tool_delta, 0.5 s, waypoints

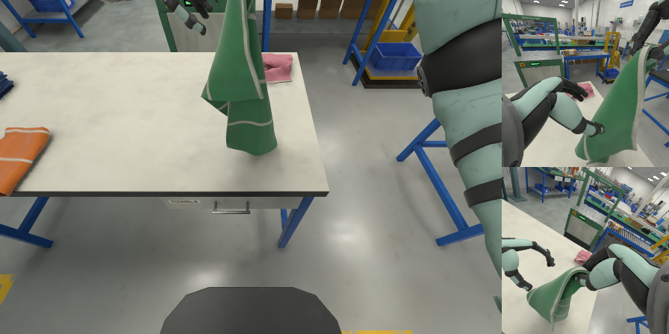R 4 64 389, -34 94 0, 0 0 100, 1, tips 15 34 103, 17 48 105, 3 47 105. L -78 145 388, 74 67 0, 0 0 -100, 58, tips 12 -4 104, 17 -74 106, 3 -74 105. Base. Head 0 46. Camera 1306, 0 83 55, 100 0 0

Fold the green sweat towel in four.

R500500500500500500499t499513495i500490496m500495498 L501500486500501500499t500500500i500499500m500500500 B500500500 E500499
